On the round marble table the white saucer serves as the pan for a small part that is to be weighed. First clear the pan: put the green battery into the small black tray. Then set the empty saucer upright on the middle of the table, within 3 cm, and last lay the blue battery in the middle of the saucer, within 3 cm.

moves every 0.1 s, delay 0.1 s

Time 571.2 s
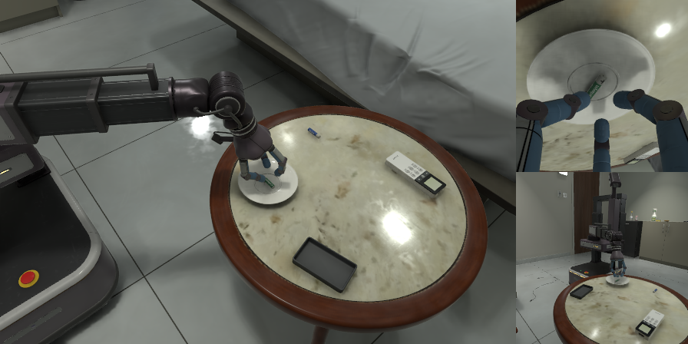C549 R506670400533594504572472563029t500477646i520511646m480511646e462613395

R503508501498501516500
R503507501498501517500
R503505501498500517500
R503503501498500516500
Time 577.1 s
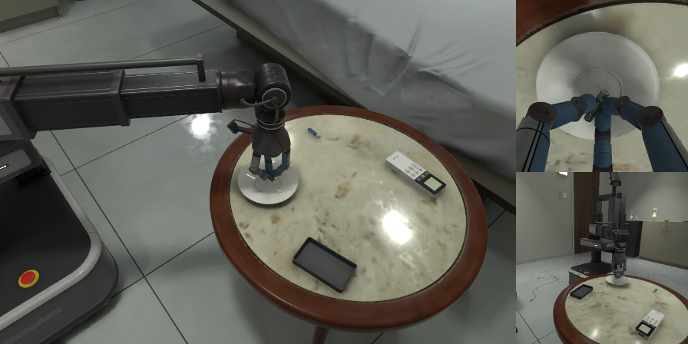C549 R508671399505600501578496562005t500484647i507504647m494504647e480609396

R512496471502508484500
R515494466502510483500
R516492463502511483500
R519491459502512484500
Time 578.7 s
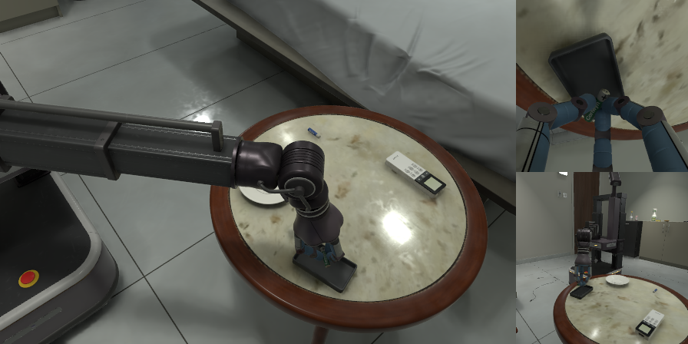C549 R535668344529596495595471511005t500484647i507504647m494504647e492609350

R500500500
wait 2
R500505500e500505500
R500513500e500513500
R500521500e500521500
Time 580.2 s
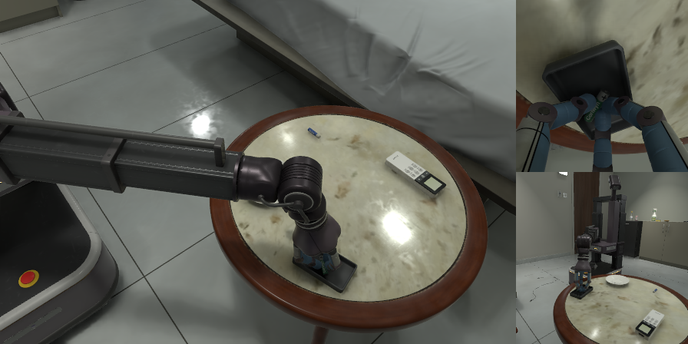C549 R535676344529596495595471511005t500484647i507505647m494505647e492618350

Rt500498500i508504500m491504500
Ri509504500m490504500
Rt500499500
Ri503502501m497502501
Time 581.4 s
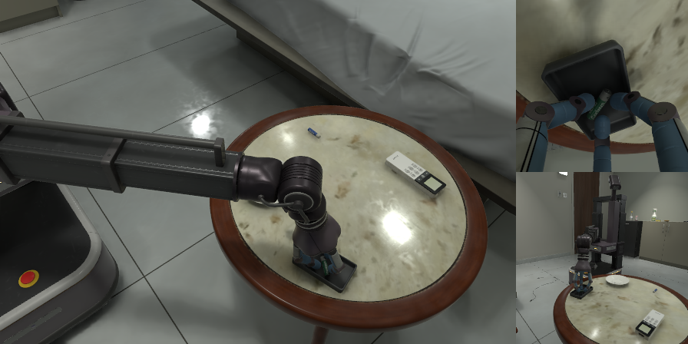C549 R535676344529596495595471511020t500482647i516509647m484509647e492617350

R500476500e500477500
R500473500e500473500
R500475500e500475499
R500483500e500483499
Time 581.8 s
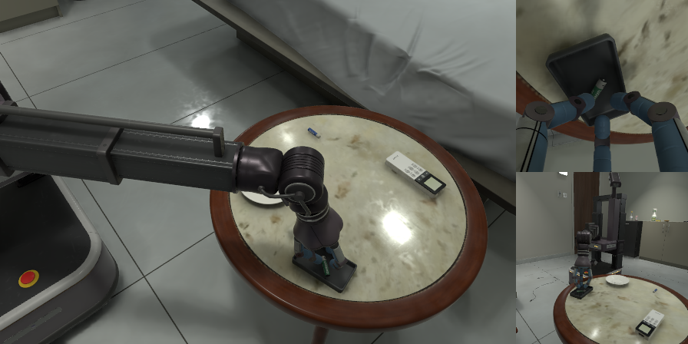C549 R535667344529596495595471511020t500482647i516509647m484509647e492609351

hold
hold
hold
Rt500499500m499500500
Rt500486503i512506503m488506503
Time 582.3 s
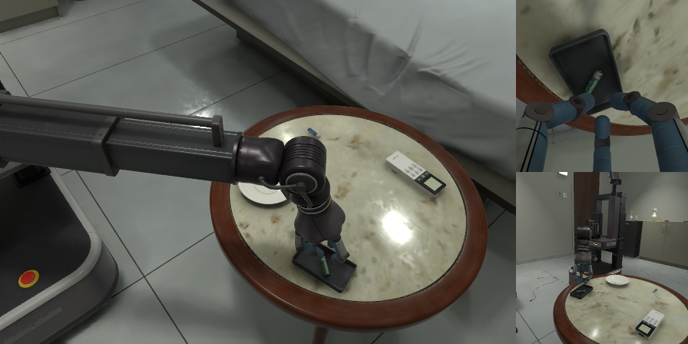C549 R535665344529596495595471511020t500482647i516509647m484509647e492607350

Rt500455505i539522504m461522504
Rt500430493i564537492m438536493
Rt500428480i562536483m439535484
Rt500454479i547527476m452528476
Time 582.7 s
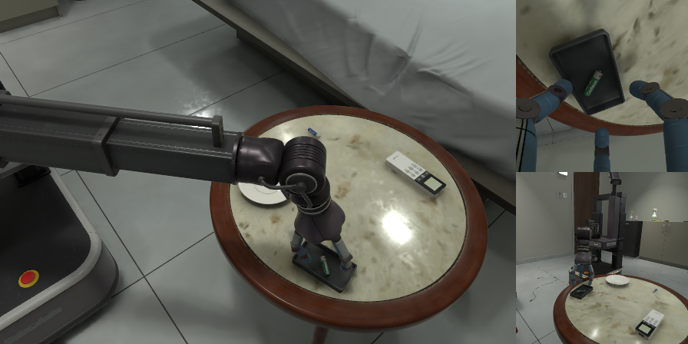C549 R535665344529596495595471511142t500416644i571541646m431540647e492607350

Rt500475483
Ri512507490
hold
Rt500495495
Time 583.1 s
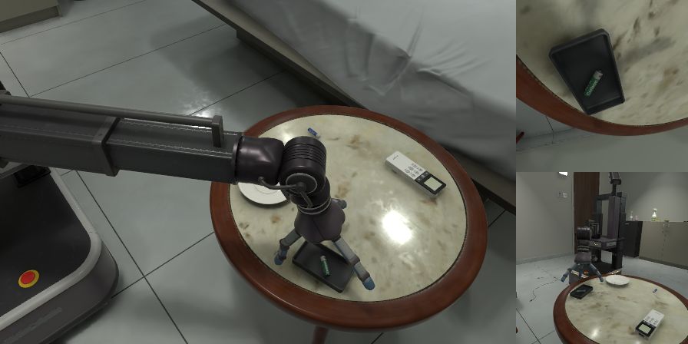C549 R535665344529596495595471511142t500393630i595555629m405555629e492607350

Rt500498497
R499499502t500502501i497498502m503498502
R494499512500499499500t500507506i491495506m508495506
R487498524500497497500t500512510i488493508m511493508
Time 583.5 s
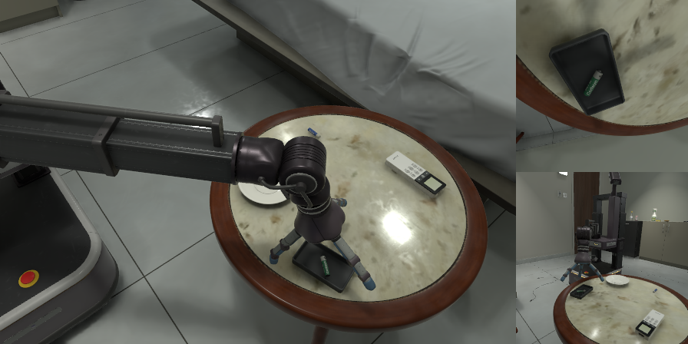C549 R535665345529595495595471512142t500394629i592553632m408553632e492607351

R479497539500495495500t500512509i489494508m511494508
R474496550500494494500t500503501i497498502m503498502
R471496556500494495500t500509505i486492508m513492507
R470497558500494497500t500502502i498499502m503498502
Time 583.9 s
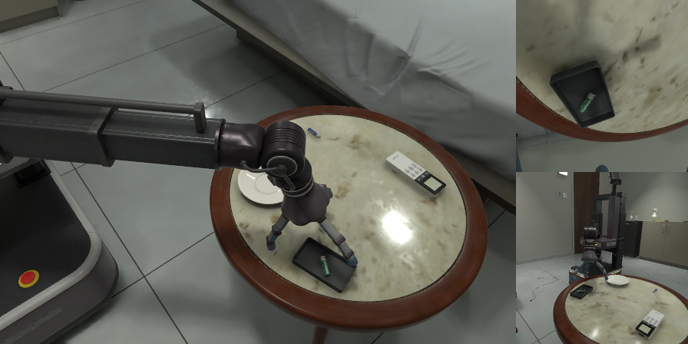C549 R526664361536593497592465518142t500404637i582547638m418547638e480607364

R470500557501494501500t500501502i498499502m502499502
R471503557501494505500i504502498m496503498
R473508555501494511500t500508504i488493506m512494506
R475510552501494517500t500502501i501500500m500501500
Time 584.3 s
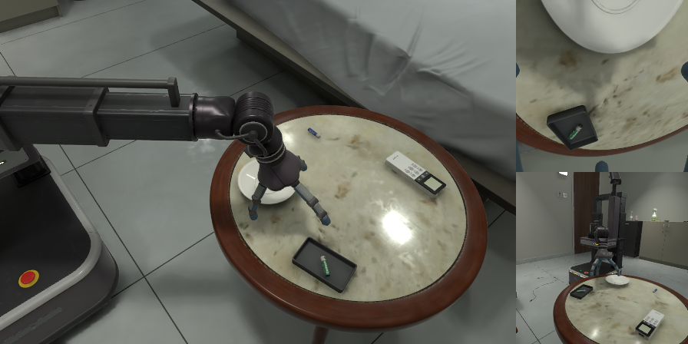C549 R516665381531595500592469524142t500407640i579545641m421546641e472607380

R478510547500494521500t500506503i493496504m507496504
R481507542499495522500t500497499i506504497m494503497
R485504533499496519500
R490501524499498514500
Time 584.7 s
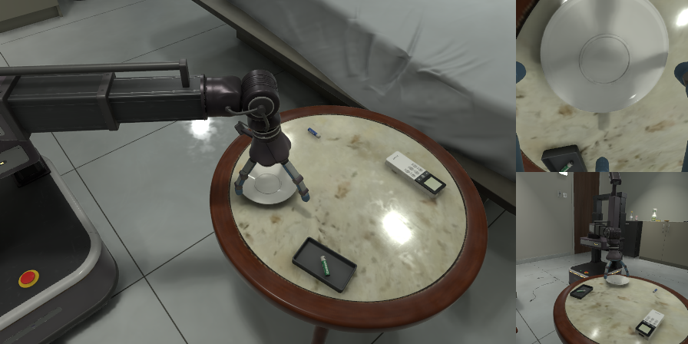C549 R508668396507600500595493530142t500409641i578545642m422545642e479607393

R494500513500499508500
hold
hold
hold
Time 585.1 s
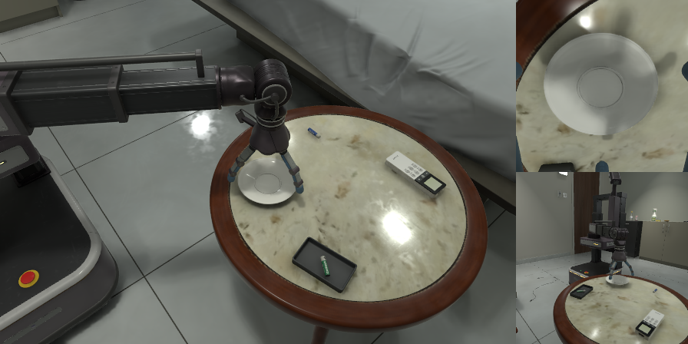C549 R506668400500600500595500531142t500408640i580546640m420546640e481607396

hold
R500502499
R500509500e501509500
R500518500e501518500
R500525500e501524501
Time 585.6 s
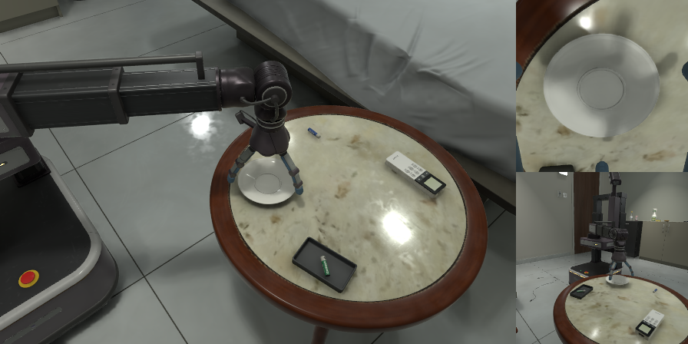C549 R506671399500600500595500531142t500408640i580546640m420546640e481609396

R500525500e501525500
R500520500e501520500
R500511500
hold
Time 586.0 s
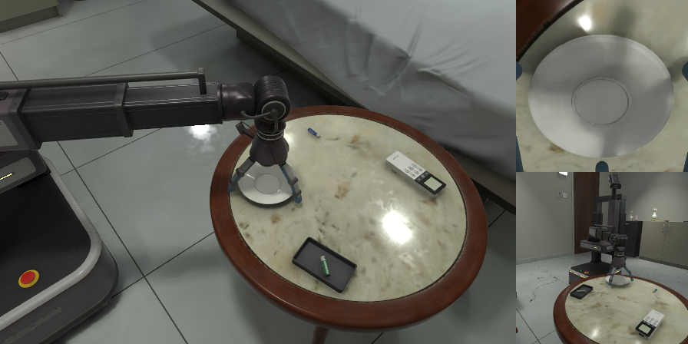C549 R506678399500600500595500531142t500408640i580546640m420546640e481617396

hold
Rt500503502i499499501
Rt500507504i495497503m504498503
hold
Ri495497503m504498503
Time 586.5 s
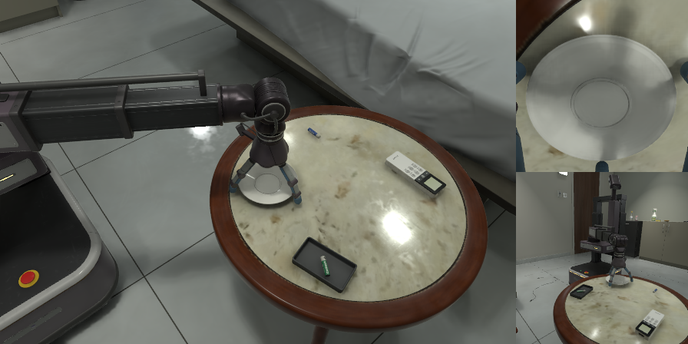C549 R506678399500600500595500531142t500413644i577544642m422545642e481617396

Rt500502501i497498502m504498503
Rt500501501i498499502m504497503
Rt500501501i498499502m504497503
Rt500502501i497498502m505497502
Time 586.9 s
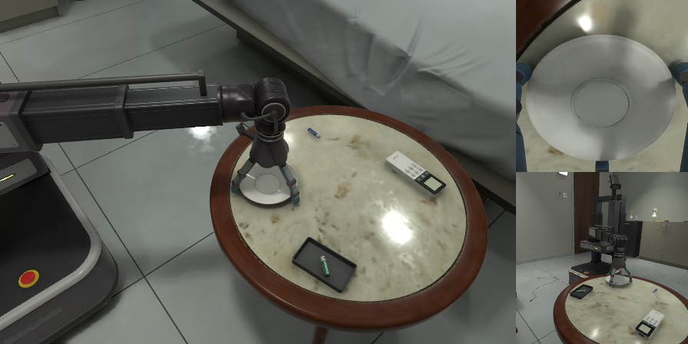C549 R506678399500600500595500531142t500415645i574543645m427542645e481617396

Rt500504502i495497502m505497502
Rt500504501i495497501
Rt500501500i499499501
Rt500504502i494497503m508495504
Rt500509503i488493505m514492505
Rt500511504i485492505m516491505
Rm514492504
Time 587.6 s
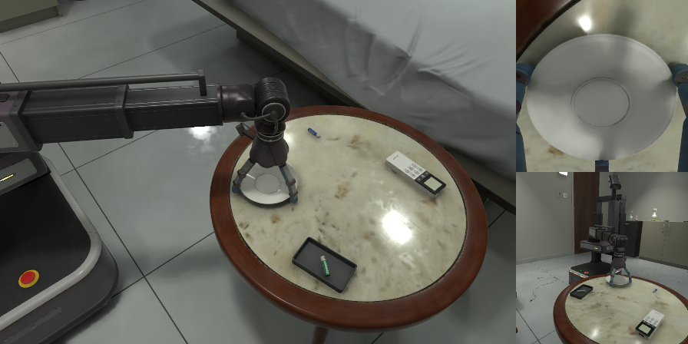C549 R506678399500600500595500531142t500417646i571541646m431540647e481617396

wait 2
R500499500
R500494500e501494500
R500487500e501487500
R500480500e501480500
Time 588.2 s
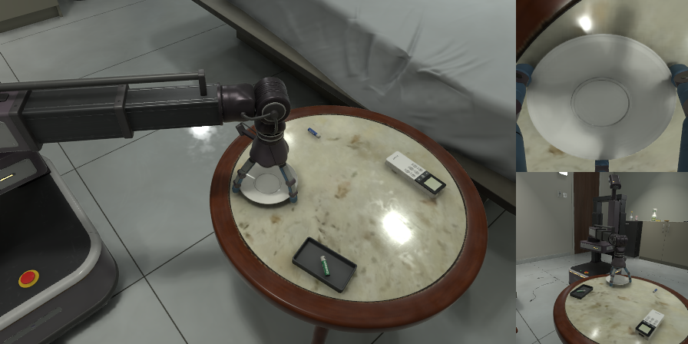C549 R506677399500600500595500531142t500417646i570540646m431540647e481615396

R500480500e501480500
R500485500e501486500
Re501494500
hold
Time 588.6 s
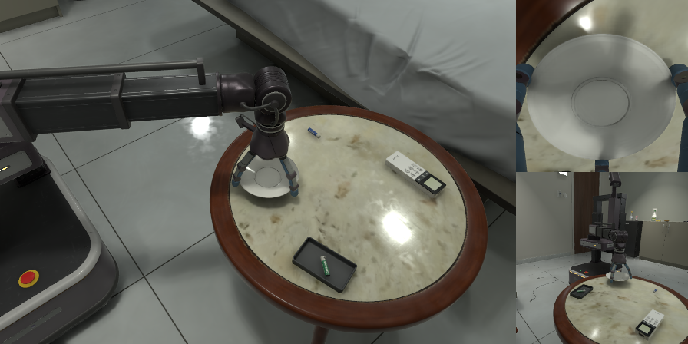C549 R506671399500600500595500531142t500417646i570540646m431540647e481609396

Ri488492504m513491504
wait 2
R509500499
R520500498500499500500
R536500497500498500500
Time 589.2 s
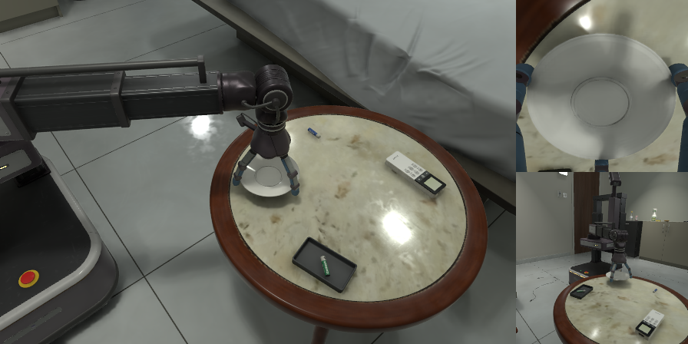C549 R509671399500600500595500531142t500417646i571540646m431539647e484610396

R546500497
R553500497500498500500
R554500497500498500500
R554500497500497500500
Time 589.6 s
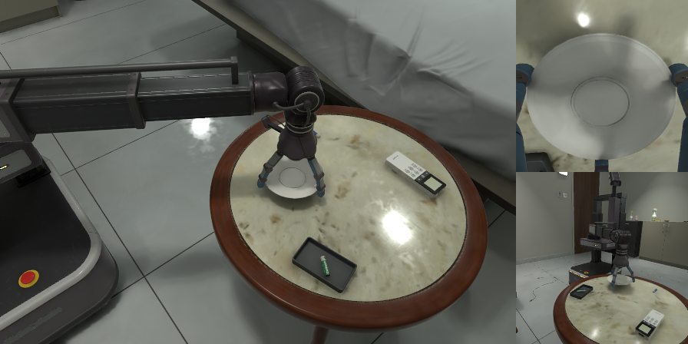C549 R529671398500600500594500534142t500417646i571540646m431539647e501610395

R554500496
R555500496499498500500
R553500496499498500500
R544500497500498500500
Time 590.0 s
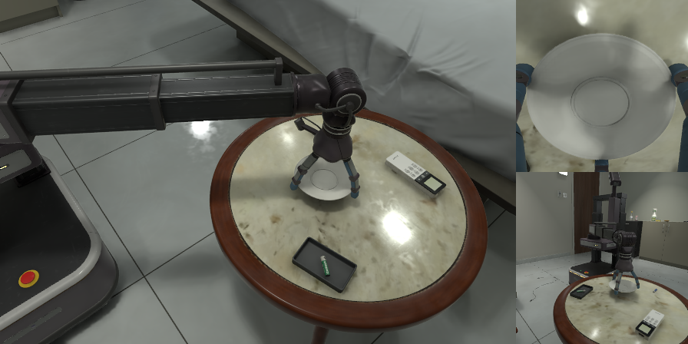C549 R548671397500600500593501537142t500417646i571540646m431539647e521610395

R533500498
R518500499
R508500500500499499500
hold
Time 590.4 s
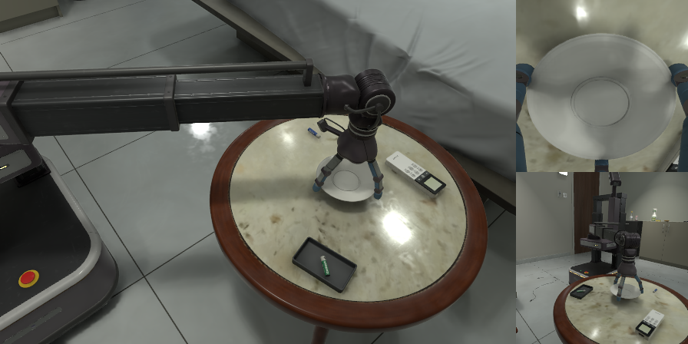C549 R554671397500600500593500538142t500417646i571540646m431539647e529610394

hold
R500500500500500500500
hold
R500505500e501506500
R499512500m512491504e501513500
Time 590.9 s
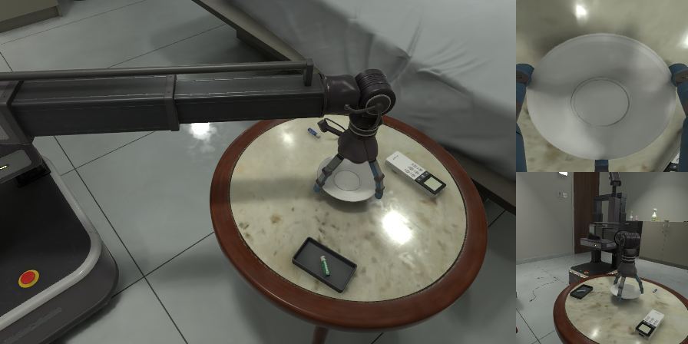C549 R554671397500600500593500538142t500417646i571540646m431539647e529610394

R500519500e500520500
R500520500e501521500
R500515500e501516500
hold
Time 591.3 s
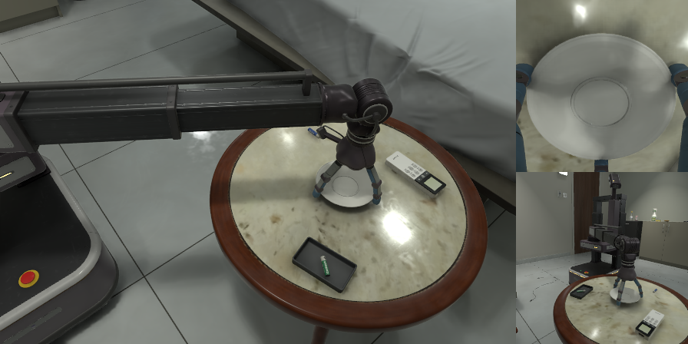C549 R554678397500600500593500538142t500417646i571540646m431539647e529616394

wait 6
Rt500509503i490494504m509493504
Rt500503501i496498501m504497501
Rt500499500i501500500m500500501
Ri501500500m499500500
Rt500498499i502501500m499501500
Rt500498499i501501499m499501499
Rt500496497i504502497m496503497
R500500500t500495497i505503497m494504496
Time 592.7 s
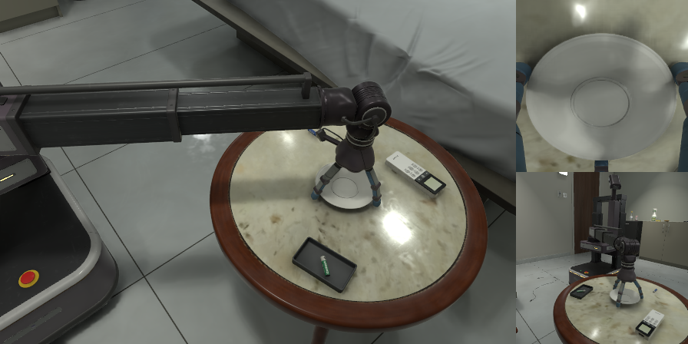C549 R554678397500600500593500538142t500413644i574542645m428541646e529617394

Rt500497497i504503497
Rt500499499
hold
hold
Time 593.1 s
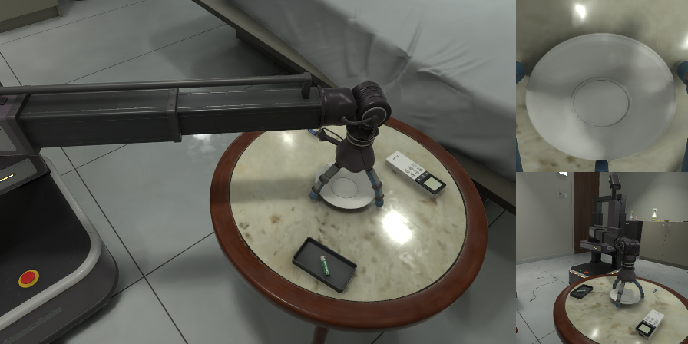C549 R554678397500600500593500538142t500410642i578544642m423544643e529617394

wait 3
R500495500e500496500
R500488500e500488500
R500479500e500480500
R500474500e500475500
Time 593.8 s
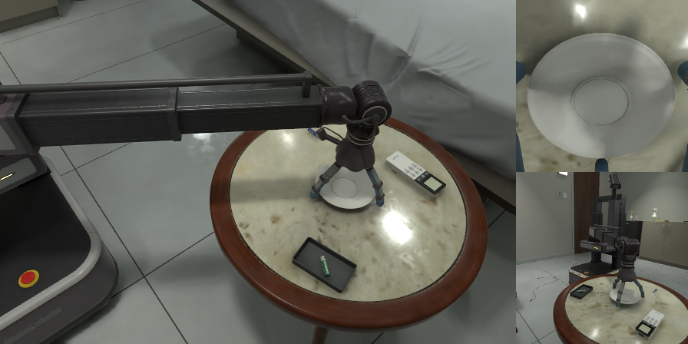C549 R554675397500600500593500538142t500410642i578544642m423544643e529613394

R500476500e500476500
R500483500e500484500
hold
hold
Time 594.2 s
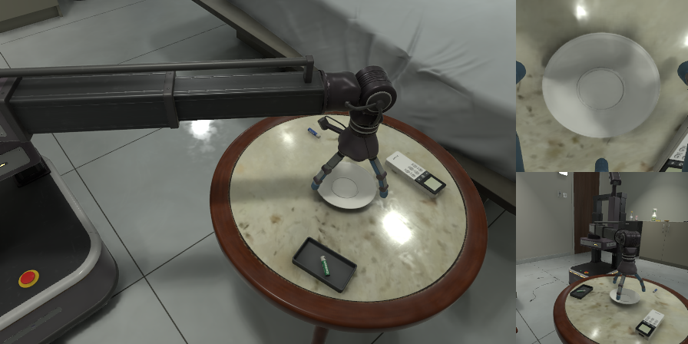C549 R554668397500600500593500538142t500410642i578544642m423544643e529607395

hold
R500501501500500499500t500501501m501500501
R498500505500499496500t500507504i496498503m506497504
R495499512501498491500t500512505i491495505m511494504
R492497520501497486500t500512503i490495504m512493503
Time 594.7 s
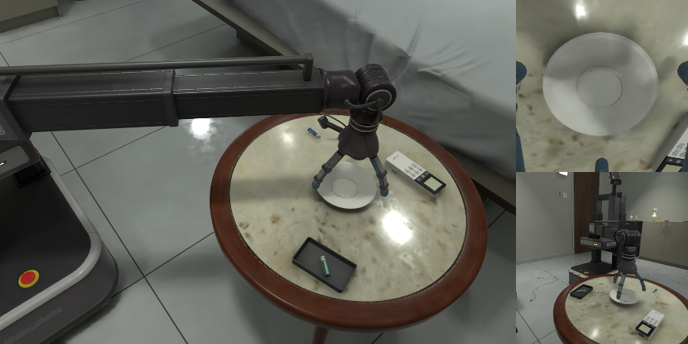C549 R554669398503600500592498538142t500414644i576544643m425543644e526607396

R490495527502496482500i490495502m510495501
R489493532502495480500i491495501m509495500
R488490537502494480500t500501500i489494500m510494500
R487490544502493483500t500502500i490494500m510494500
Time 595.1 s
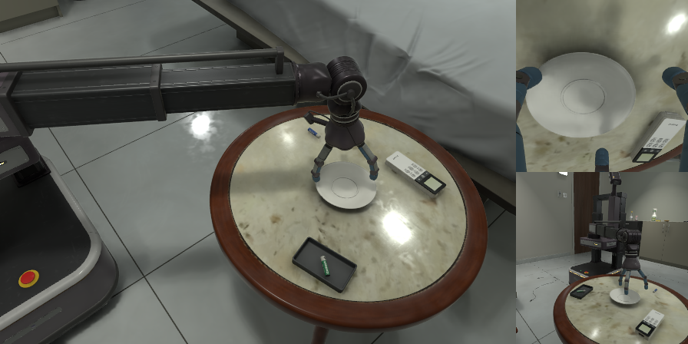C549 R551666409527596503586475543128t500424646i562536647m441534647e510607403

R485491551502491487500t500507500i490494500m510494500
R485497555501491496500t500511500i490494500m510494500
R486503555499491505500t500511500i490494500m510494500
R489508550497492513500t500510500i490494500m510494500
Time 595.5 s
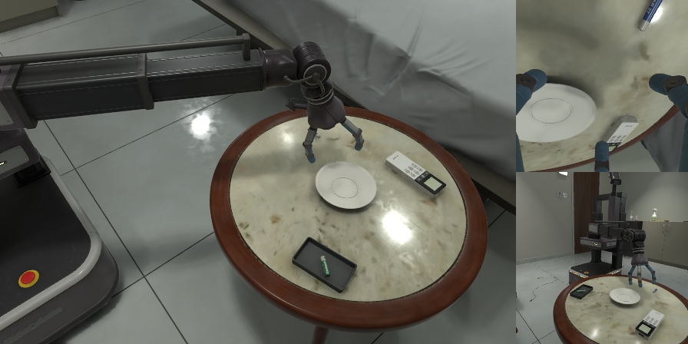C549 R546664425535593507579466551106t500433647i551530647m451528647e501607417

R491510543495493517500t500509500i490494500m510494500
R492509537495494519500t500509500i490494500m510494500
R493507532494495520500t500509500i490494500m510494500
R494504526495496517500t500510500i490494500m511494500
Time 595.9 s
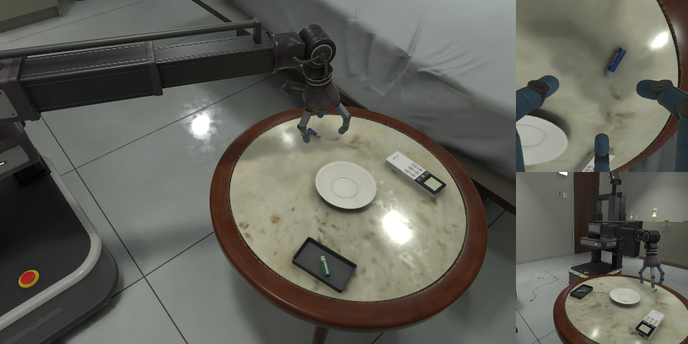C549 R542668440515599504579485559080t500444647i540523647m463521647e510607432

R496502519496497513500t500510500i490494500m511494500
R498500511498498508500t500511500i490494500m511494500
R499500505t500512500i489494500m510494500
Rt500512500i490494500m505497500
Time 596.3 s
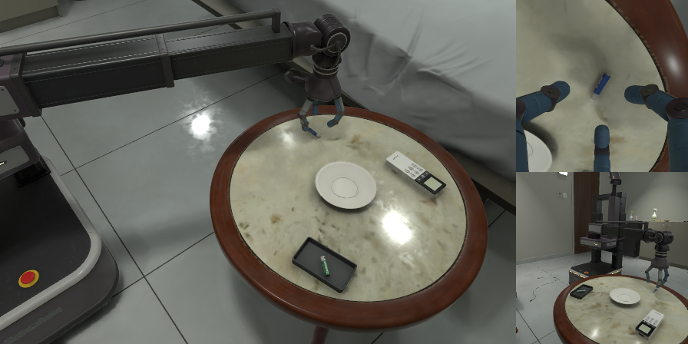C549 R541668447500600500578500562050t500459647i527515647m476514647e517607439

Rt500512500i495497500m504498500
Rt500512500i496498500
Rt500503500
Rt500506498i489494496m510494496
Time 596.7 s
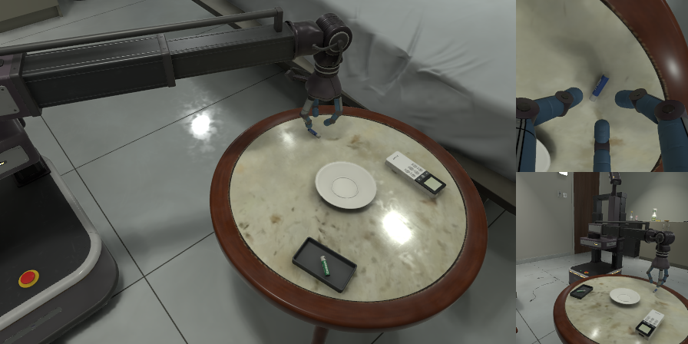C549 R541668447500600500578500562034t500472647i521512647m480512647e517607439

Rt500503500i499500500m500500499
R500505500t500504499i496497498m504497498e500505500
R500513500t500511496i489494494m511494494e500514500
R500522500t500502500i504502501m497502501e500521500
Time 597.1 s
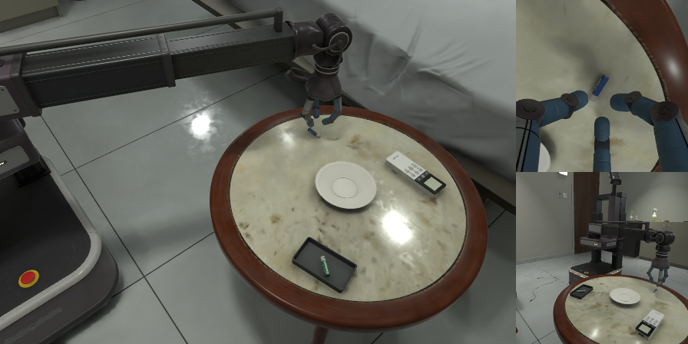C549 R541670447500600500578500562021t500477645i514508644m486508644e517608439

R500526500t500504499i497498499m503498499e500526500
R500524500t500496503i509505504m491505504e500525500
R500517500e500517500
hold
